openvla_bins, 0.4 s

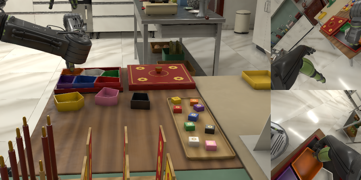R -282 -92 1477, 10 99 9, -28 -6 96, 0, tips 15 40 124, 24 54 125, 5 53 125, -10 43 56, -22 42 51. L -355 -407 1630, 1 93 37, -100 -1 5, 96, tips 15 12 123, 21 -106 124, 4 -106 125, -13 -107 122, -28 -104 102. Base. Camera 495, -1 -93 -37

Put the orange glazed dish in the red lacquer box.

128 130 128 128 128 128 0 127 113 134 130 136 130 128 137 132 128 128 128 128 128 128 128 128 128 128 128 128 255 128 128 128 128 128 128 128 128 128 128 128 128 128 128 128 128 128 128
